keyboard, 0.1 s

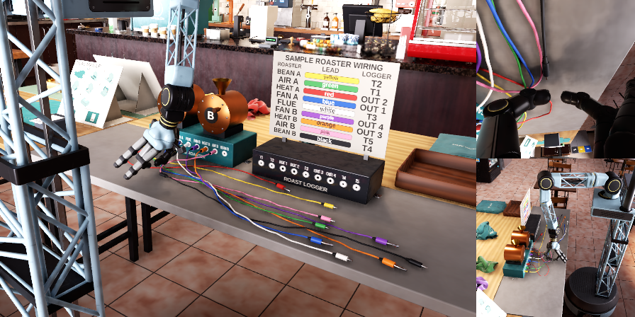R -280 550 1335, -37 91 21, -64 -9 -76, 17, tips 0 -21 157, 30 124 157, 0 19 160, -30 123 158. Base. Camera 586, 1 36 93, 100 -3 0

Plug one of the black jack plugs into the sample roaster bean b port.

> d4 f8 w1
